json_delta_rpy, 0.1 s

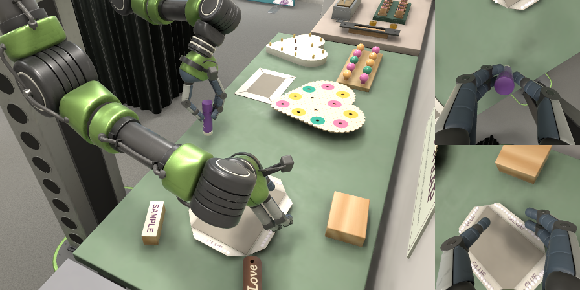R 592 -190 61, 37 43 -82, 53 -82 -19, 59, tips 0 -39 145, 12 38 147, -12 38 147. L 365 11 82, 19 -19 -96, -71 -70 -1, 15, tips 0 16 145, 12 -14 146, -12 -18 147. Base. Camera 673 -654 601, -30 70 -65, 93 36 -3

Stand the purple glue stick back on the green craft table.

{"right": {"position": {"x": 1.2, "y": -1.0, "z": -1.8}, "rotation": {"roll": -0.8, "pitch": -0.5, "yaw": 0.1}}, "left": {"position": {"x": -0.2, "y": 0.1, "z": -4.2}, "grip": 0.00}}
